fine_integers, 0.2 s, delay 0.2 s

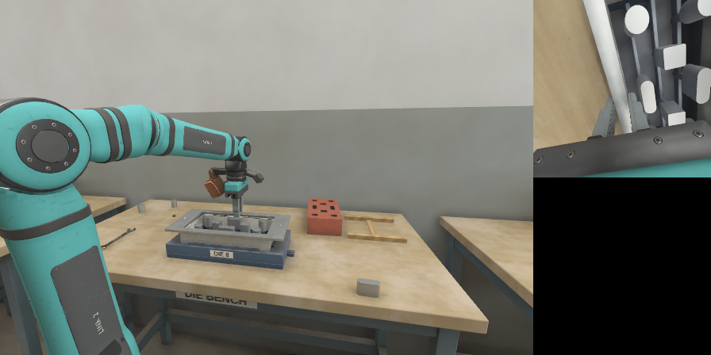R 526 -69 94, 0 0 -100, -100 -7 0, 20. Camera -264 -402 408, 94 27 -21, 28 -96 -1
52626,-6883,9422,22912,-21415,13,2001

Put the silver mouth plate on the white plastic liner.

52615,-6878,8615,22526,-21044,-833,0
